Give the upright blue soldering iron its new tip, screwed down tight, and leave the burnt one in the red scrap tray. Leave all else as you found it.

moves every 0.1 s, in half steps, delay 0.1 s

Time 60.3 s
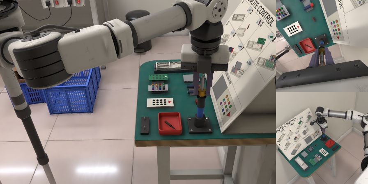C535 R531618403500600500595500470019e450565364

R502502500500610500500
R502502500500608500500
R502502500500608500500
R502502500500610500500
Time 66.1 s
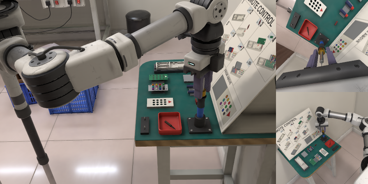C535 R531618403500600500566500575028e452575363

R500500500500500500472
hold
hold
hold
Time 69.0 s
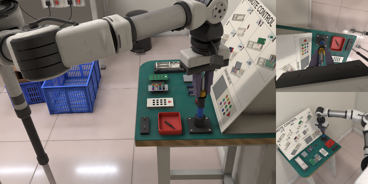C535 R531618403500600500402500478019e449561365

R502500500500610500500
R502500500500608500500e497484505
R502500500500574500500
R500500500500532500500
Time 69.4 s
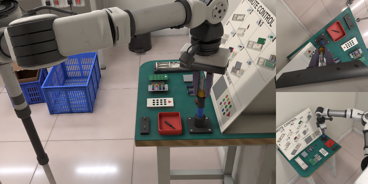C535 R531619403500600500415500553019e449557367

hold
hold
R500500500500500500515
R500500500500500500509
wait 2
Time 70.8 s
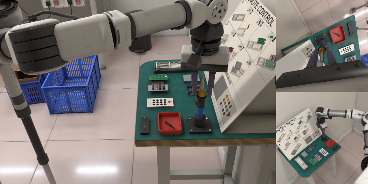C535 R531618403500600500401500515028e449559366

R500500500500390500500
R502500500500390498500
R500502500500390500500
R500500500500392500500
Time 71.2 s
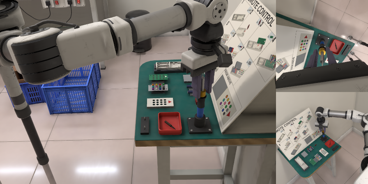C535 R531619403500600500420500440028e450563365

R500500500500392500500
R500500500500390500500
R500500500500390500500
R500500500500392500500
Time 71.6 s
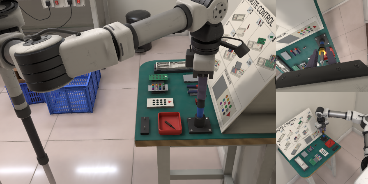C535 R531619403500600500486500401028e450567364

R500500500500392500500
R500500500500390498500
R500500500500390498500
R500500500500390500500
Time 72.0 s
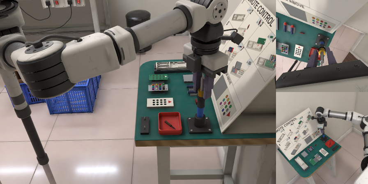C535 R531619403500600500560500420028e451570363

R500500500500390500500
R500500500500392500500
R500500500500392500500
R500500500500390500500
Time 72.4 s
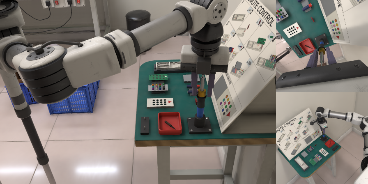C535 R531618403500600500599500485028e451572363

R500500500498390500500
R500500500498392500500
R500500502500394500500
R500500500500426500500
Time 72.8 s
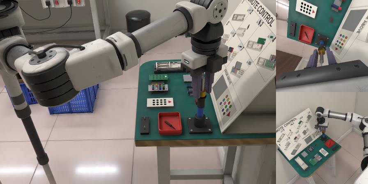C535 R531618403500600500581500559028e452574363

R500500500500468500500
hold
R500500500500500500472
hold
hold
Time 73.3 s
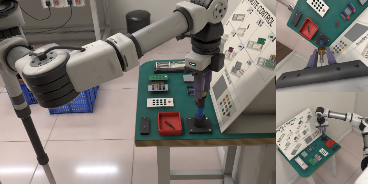C535 R531618403500600500564500577028e452575363

hold
hold
hold
R500500500500502500500
R500500500500534500500
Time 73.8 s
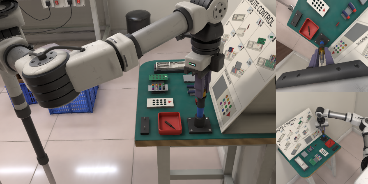C535 R531618403500600500564500577019e452575363

R500500502502578500500e500500500
R500502502502604500500
R500502502500608500500
R500502502500608500500
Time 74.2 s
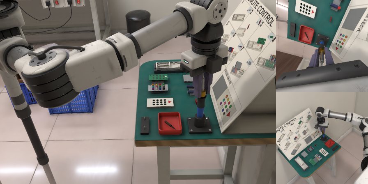C535 R531619403500600500592500540019e452574363

R500502502502610500500
R500502502502610500500
R500502502500608500500
R502502502500608500500e498492500
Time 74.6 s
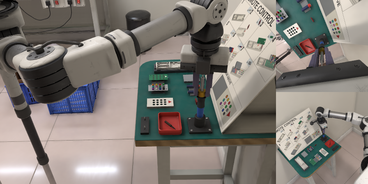C535 R531619403500600500593500464019e451572363

R502502502500610500500
R502502502500610500500
R502502502502610500500
R502502502500610500500
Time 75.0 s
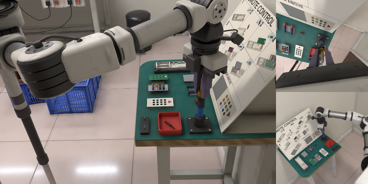C535 R531619403500600500541500409019e451569364

R502502502500608500500
R502502502500608500500e498490502
R502502500500610500500
R502502500500610500500
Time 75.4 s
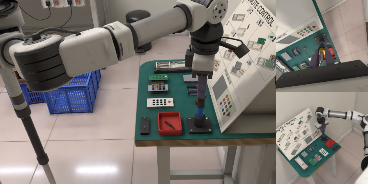C535 R531619403500600500464500407019e450566364

R502502500500610500500
R502502502500610500500
R502502500500608500500
R502502500500608500500
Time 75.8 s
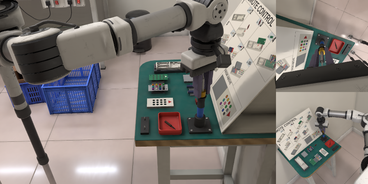C535 R531619403500600500409500460019e450563365

R502502500500610500500e497482505
R500502500500610500500
R500502500500606500500
R500502500500574500500
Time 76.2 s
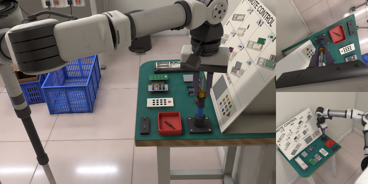C535 R531619403500600500407500536019e449558366

R500502500500532500500
hold
R500502500500500500500
hold
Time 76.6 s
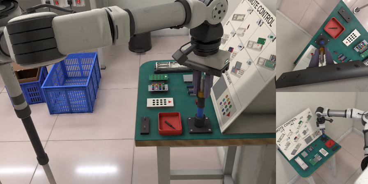C535 R531619403500600500424500565019e449556367

R500502500500500500514
R500502500500500500509
hold
hold
R500498500
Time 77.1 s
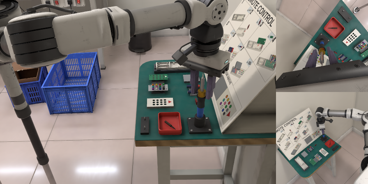C535 R531619403500600500424500565033e449556367

hold
R502500500500496500500
R500500500500464500500
R500500500500422500500
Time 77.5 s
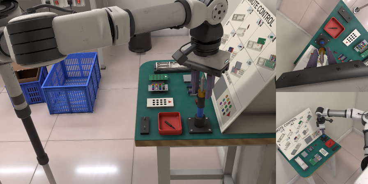C535 R531619403500600500423500564028e449556367

R500500500500398500500
R500500500500392500500e504530491
R500500500500390498500
R500502500500390500500
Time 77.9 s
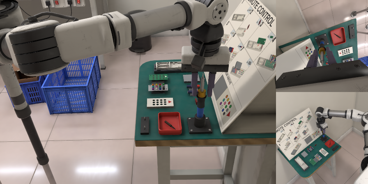C535 R531619403500600500400500505028e449560365

R500500500500390500500
R500500500500392500500
R500500500500392498500
R500500500500390500500
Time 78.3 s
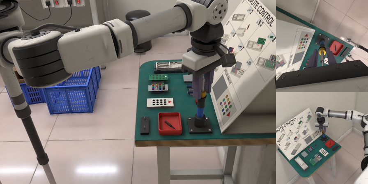C535 R531619403500600500426500433028e450565364

R500500500500390500500
R500500500500390500500
R500500500500392500500
R500500500500392498500
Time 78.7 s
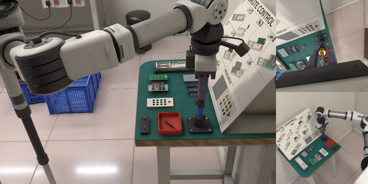C535 R531619403500600500495500400028e450568364

R500500500500390498500
R500500500500390500500
R500500500500390500500
R500500500500392500500
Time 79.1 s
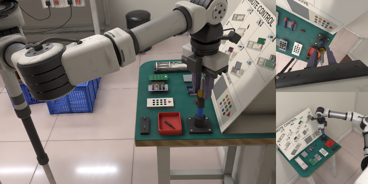C535 R531619403500600500567500426028e451571363

R500500500498392500500
R500500500500390500500
R500502500500390500500
R500500500500392498500
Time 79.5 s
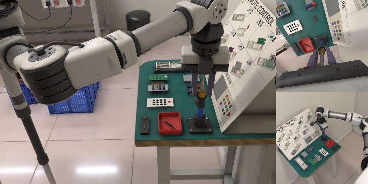C535 R531619403500600500600500495028e452573363

R500500502500392498500
R500500500500394500500
R500500500500426500500
R500500500500466500500
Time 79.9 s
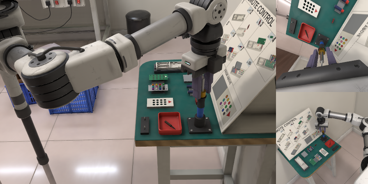C535 R531619403500600500575500566028e452575363

hold
R500500500500500500472
hold
hold
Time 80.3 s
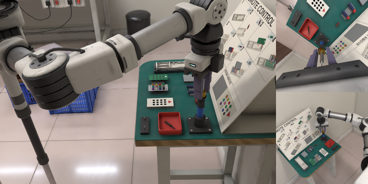C535 R531619403500600500564499577028e452575363

hold
hold
hold
R500500500500502500500
R500500500500534500500
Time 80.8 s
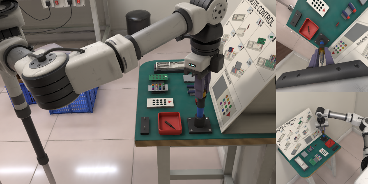C535 R531619403500600500564500577019e452575363

R500500500500574500500
R500500500500598500500e502498502
R500500500500604502500
R500500502500606502500
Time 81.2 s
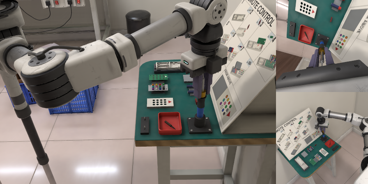C535 R531619403500600500590500543019e451575363

R500500502500606500500
R500500500500604500500
R500500500500604500500
R500500500500606500500
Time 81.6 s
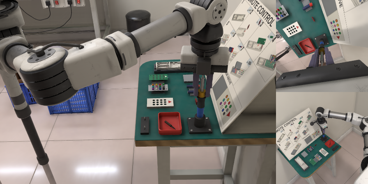C535 R531619403500600500595500469019e451573363

R500500502500606500500
R500500502500604500500
R500500500502604500500
R500500500502604500500
